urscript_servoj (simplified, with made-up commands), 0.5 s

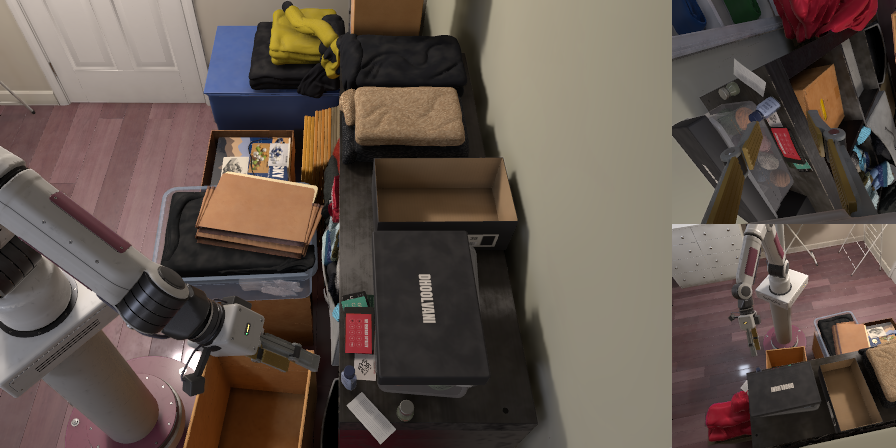R joints 77 15 107 39 28 45, 239 -562 1068, 42 -47 -77, -33 72 -62, 57. Camera 15 -852 1958, 44 39 -81, 66 -75 0
servoj([1.3352, 0.2550, 1.8714, 0.6822, 0.4872, 0.7862])
rq_move(154)

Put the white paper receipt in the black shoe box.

servoj([1.4108, 0.5228, 1.5792, 0.8607, 0.5017, 0.3981])
rq_move(159)
